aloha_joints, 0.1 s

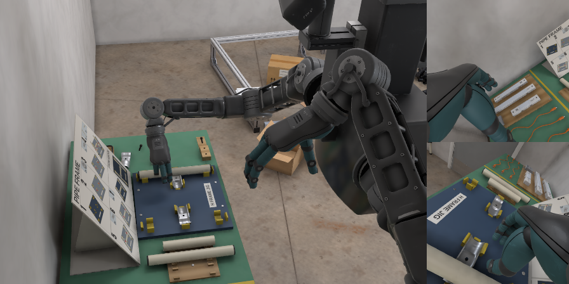R joints 18 45 -11 86 83 -96 -81, 463 -361 821, -7 -1 -100, -2 100 -1, 35, tips 15 21 124, 24 72 125, 6 72 125, -10 40 66. L joints 120 71 -56 135 108 -110 66, 293 246 1296, 0 0 -100, -100 0 0, 96, tips 15 12 123, 21 -106 124, 4 -106 125, -13 -107 122. Torso joints 338. Base. Camera 544 908 1848, -15 -80 -58, -99 17 2
[2.090, 1.245, -0.973, 2.356, 1.891, -1.928, 1.159, 1.00, 0.015, 0.012, 0.123, 0.021, -0.106, 0.124, 0.004, -0.106, 0.125, -0.013, -0.107, 0.122, 0.309, 0.780, -0.201, 1.494, 1.450, -1.672, -1.407, 0.37, 0.015, 0.021, 0.124, 0.024, 0.072, 0.125, 0.006, 0.072, 0.125, -0.010, 0.040, 0.066, 0.338, 0.000, 0.000, 0.000]

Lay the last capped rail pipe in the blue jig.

[2.090, 1.245, -0.973, 2.356, 1.891, -1.928, 1.158, 1.00, 0.015, 0.012, 0.123, 0.021, -0.106, 0.124, 0.004, -0.106, 0.125, -0.013, -0.107, 0.122, 0.300, 0.720, -0.247, 1.602, 1.403, -1.626, -1.292, 0.37, 0.015, 0.022, 0.124, 0.024, 0.072, 0.126, 0.006, 0.072, 0.125, -0.010, 0.040, 0.066, 0.338, 0.000, 0.000, 0.000]
